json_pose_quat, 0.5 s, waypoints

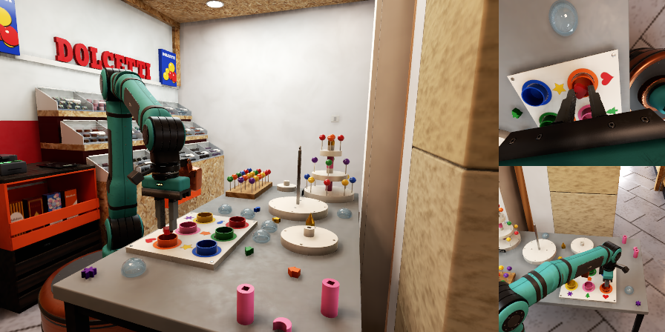R 618 -152 846, 0 0 -100, -94 -35 0, 24. Camera 1221 -545 1101, -64 75 -15, 76 65 1
{"arm": {"position": [0.618, -0.152, 0.846], "rotation": [0.000, 0.821, -0.571, 0.001], "gripper": 0.024}}

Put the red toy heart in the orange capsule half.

{"arm": {"position": [0.616, -0.151, 0.832], "rotation": [0.001, 0.821, -0.571, 0.001], "gripper": 0.022}}
